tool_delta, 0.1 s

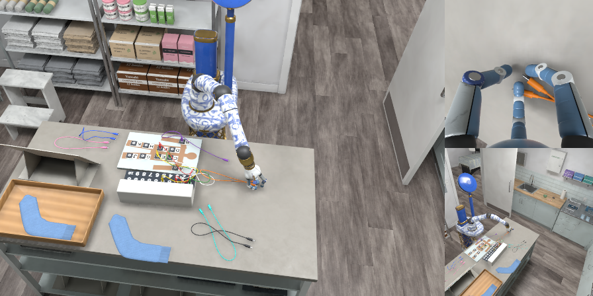R 218 1775 1244, 35 93 -12, -86 37 34, 24, tips 0 -20 147, 18 10 147, -17 10 147. Base. Camera 1796, 1 76 65, 100 -1 0

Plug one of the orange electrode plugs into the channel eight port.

R500502503500501500501t500500500m499501499 B500500500
